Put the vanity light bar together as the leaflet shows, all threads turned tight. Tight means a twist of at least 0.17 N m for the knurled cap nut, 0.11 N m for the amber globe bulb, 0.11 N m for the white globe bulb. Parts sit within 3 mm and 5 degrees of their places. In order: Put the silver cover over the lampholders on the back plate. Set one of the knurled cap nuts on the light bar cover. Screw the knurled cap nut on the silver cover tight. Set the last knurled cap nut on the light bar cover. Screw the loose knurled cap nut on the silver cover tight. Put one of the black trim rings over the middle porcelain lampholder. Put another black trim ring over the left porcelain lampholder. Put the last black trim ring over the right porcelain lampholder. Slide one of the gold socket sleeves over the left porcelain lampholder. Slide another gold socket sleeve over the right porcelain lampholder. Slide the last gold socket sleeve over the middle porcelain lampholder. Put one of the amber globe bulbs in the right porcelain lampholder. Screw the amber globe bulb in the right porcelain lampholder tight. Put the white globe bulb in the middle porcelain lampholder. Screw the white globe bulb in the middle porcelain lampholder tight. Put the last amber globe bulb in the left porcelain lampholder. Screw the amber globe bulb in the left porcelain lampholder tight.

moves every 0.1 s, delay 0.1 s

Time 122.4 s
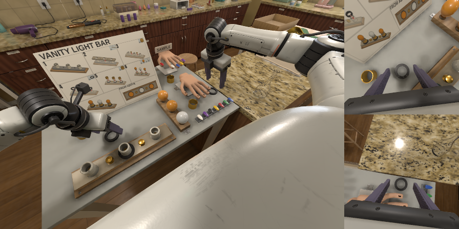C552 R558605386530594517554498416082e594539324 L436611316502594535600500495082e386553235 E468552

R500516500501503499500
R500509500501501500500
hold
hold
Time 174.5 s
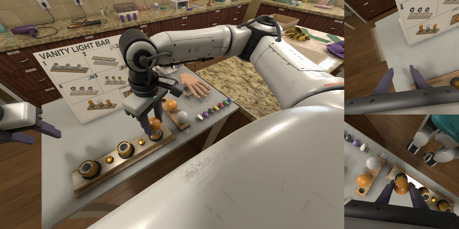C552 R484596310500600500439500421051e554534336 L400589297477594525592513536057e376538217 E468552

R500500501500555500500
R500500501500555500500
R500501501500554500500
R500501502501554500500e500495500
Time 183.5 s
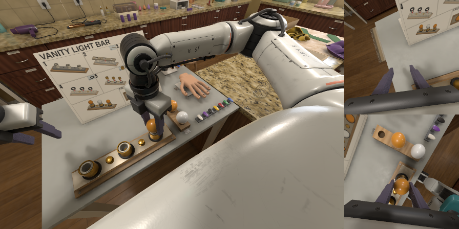C552 R483597310500600500579500438051e554531336 L400589297477594525592513536057e376538217 E468552

R500500500500483500500
R500500499500458500500
R500500500500448500500
R500500500500446499500
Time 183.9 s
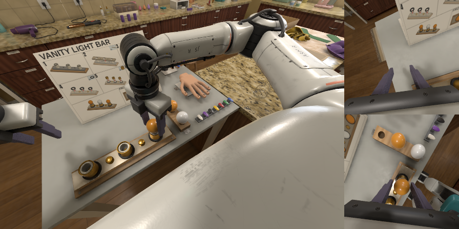C552 R483597310500600500578500438063e554531336 L400589297477594525592513536057e376538217 E468552

R500500500500446499500e499498500
R500500499500446500500
R500500500500446500500
R500500500500446500500
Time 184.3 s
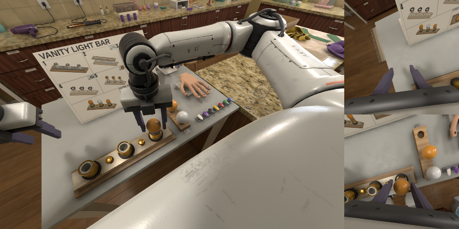C552 R483597310500600500597500525063e554531336 L400589297477594525592513536057e376538217 E468552

R500500500500446500500
R500500500500447500500
R500500500500447500500
R500500500500446500500e501498500
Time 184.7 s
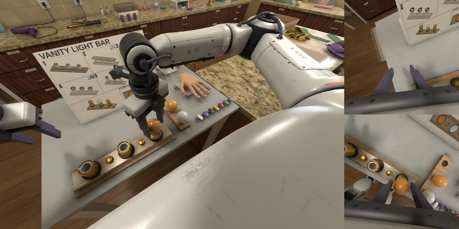C552 R484597310500600501557500582063e554532336 L400589297477594525592513536057e376538217 E468552

R500500500500446500500
R500500500500446500500
R500501500500446499500
R500500500500446499500
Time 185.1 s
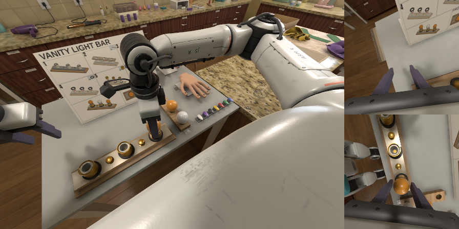C552 R483597310500600500469499595063e554533336 L400589297477594525592513536057e376538217 E468552

R500500500500446500500
R500500500500447500500
R500500500500447500500
R500500500500446500500e501499500
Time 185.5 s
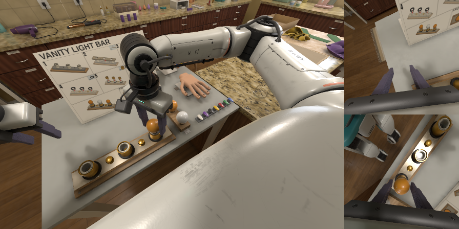C552 R483597310500600501409500542063e554534336 L400589297477594525592513536057e376538217 E468552

R501500500500446499500
R500500500500446499500
R500500500500446500500
R500500500500446500500
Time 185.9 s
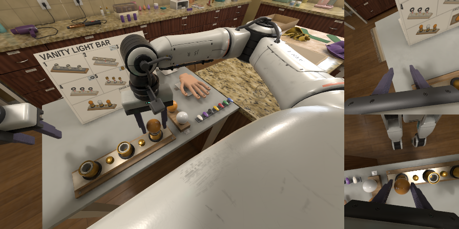C552 R484598310500600500404500472063e554535336 L400590297477594525592513536057e376539217 E468552

R500500500500446500500
R500500500500447500500
R500500500500447500500e499498500
R500500500501449500484
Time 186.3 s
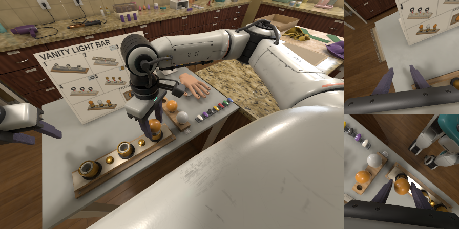C552 R484598310500600500464500407063e554536336 L400590297477594525592513536057e376539216 E468552

R500500500501465500500
R500500500500484499500
R500500500500495500500
hold
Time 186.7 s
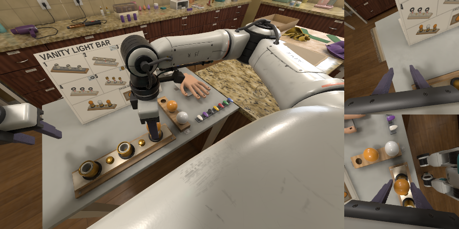C552 R484598310500600500516500401059e554536336 L400590297477594525592513536057e376539216 E468552

R500500501500500500500
hold
R500500501500500500495
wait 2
R500500501500523500500
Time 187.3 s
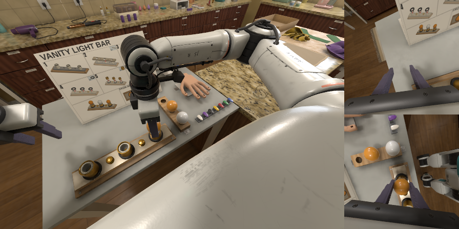C552 R484598310500600500518500402051e554536336 L400590297477594525592513536057e376539217 E468552

R500500501500545500500
R500500501500553500500
R500500501500554500500e500496500 Le500501500
R500500501500554500500
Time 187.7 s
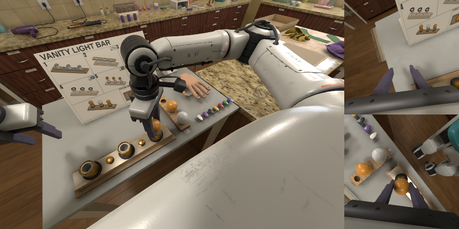C552 R484598310500600500466500406051e554536336 L400590297477594525592513536057e376539217 E468552

R500500501500554500500
R500500502500554500500
R500500502501554500500
R500500502501554500500
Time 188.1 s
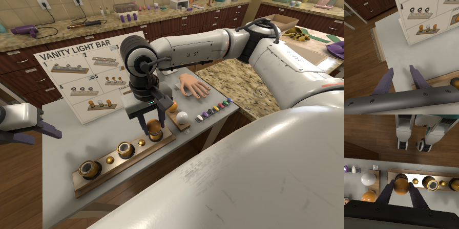C552 R484598310500600500408500460051e554535336 L400590297477594525592513536057e376539217 E468552

R500500502500554500500e502496500
R500500502500554500500
R501500502501554500500
R501500502501554500500
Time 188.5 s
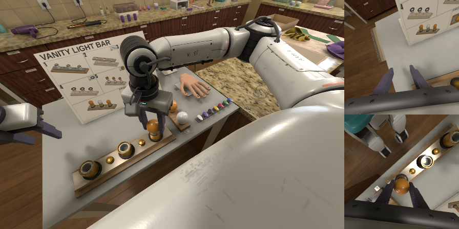C552 R483598310500600500408500538051e554534336 L400590297477594525592513536057e376539217 E468552

R501500502501554500500
R501500502501554501500
R501500502501554501500e503497500
R501500501501555500500
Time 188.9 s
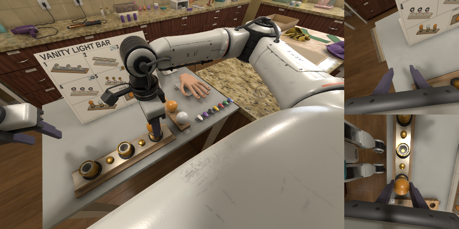C552 R483598310500600500464500593051e554535336 L400590297477594525592513536057e376539217 E468552

R501500501501555500500
R501500501501554500500
R501500501501553500500e501495500
R501500501501553500500
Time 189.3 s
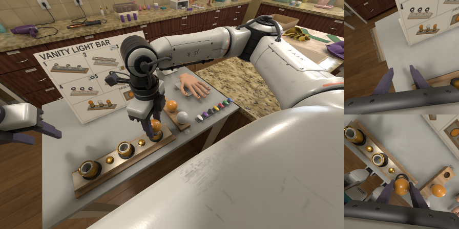C552 R483598310500600500544500590051e554534336 L400590297477594525592513536057e376539217 E468552

R501500501500553500500
R501500501500553500500
R501500500500554500500
R501500500500554500500
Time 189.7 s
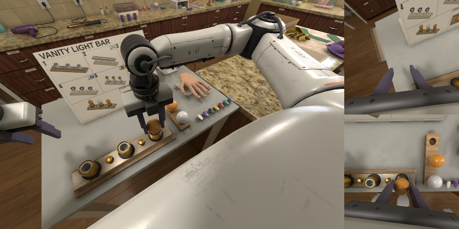C552 R483598310500600500595500531051e554532336 L400589297477594525592513536057e376539217 E468552

R501500501500552500500
R501500501500539500500e498496499
R500500500500525500500
R500500500500516500500
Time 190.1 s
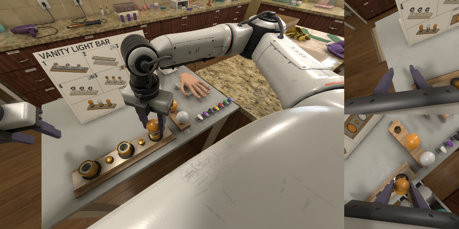C552 R484598310500600501593501463051e554531336 L400589297477594525592513536057e376538217 E468552

R500500500500511500500
R500500500500508500500
R500500500500506500500
hold
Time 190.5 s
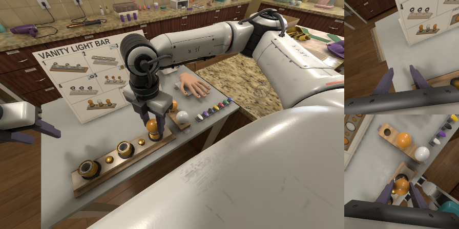C552 R484597310500600501585501448051e554531336 L400589297477594525592513536057e376538217 E468552

hold
R500500500500502500513
hold
hold
hold
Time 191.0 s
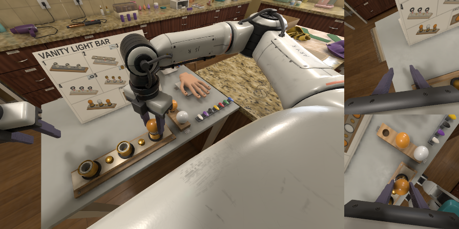C552 R484597310500600501584501446056e554531336 L400589297477594525592513536057e376538217 E468552

hold
hold
R500490500 L494500496
R500479500500499500500 L487500492
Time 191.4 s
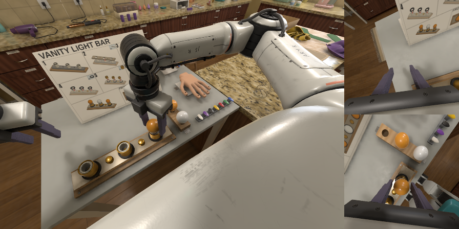C552 R484597310500600501583501445064e554531336 L400589297477594525592513536057e376538217 E468552

R499470500500497500500 L478500486
R500468500500494500500 L473500483
R502475501500488500500 L474499483
R504484502499484499500 L478499485
